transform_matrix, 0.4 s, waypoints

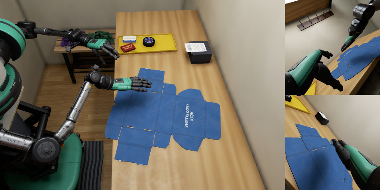R 613 42 929, 33 -7 -94, 91 28 30, 30, tips 56 104 74, 27 143 97, 4 153 102, -17 145 97, -40 121 87. L 511 233 983, 59 -33 -74, -64 36 -68, 96, tips 15 12 123, 24 -105 124, 6 -106 125, -10 -40 66, -22 -39 60. Base. Camera 635 -650 1775, 3 63 -78, 100 -5 0
right matrix: -0.244 0.913 0.328 0.613 0.957 0.281 -0.070 0.042 -0.156 0.297 -0.942 0.929; gripper: 0.030; thumb: 0.056 0.104 0.074; index: 0.027 0.143 0.097; middle: 0.004 0.153 0.102; ring: -0.017 0.145 0.097; little: -0.040 0.121 0.087
left matrix: -0.491 -0.641 0.590 0.511 -0.871 0.360 -0.334 0.233 0.001 -0.678 -0.735 0.983; gripper: 0.096; thumb: 0.015 0.012 0.123; index: 0.024 -0.105 0.124; middle: 0.006 -0.106 0.125; ring: -0.010 -0.040 0.066; little: -0.022 -0.039 0.060
base: 0.000 0.000 0.000

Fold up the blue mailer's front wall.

right matrix: -0.101 0.979 0.175 0.594 0.995 0.100 0.018 0.057 0.000 0.176 -0.984 0.912; gripper: 0.029; thumb: 0.056 0.103 0.074; index: 0.027 0.143 0.096; middle: 0.004 0.154 0.102; ring: -0.017 0.144 0.098; little: -0.040 0.122 0.085
left matrix: -0.491 -0.641 0.590 0.511 -0.871 0.360 -0.334 0.233 0.002 -0.677 -0.736 0.983; index: 0.023 -0.106 0.124
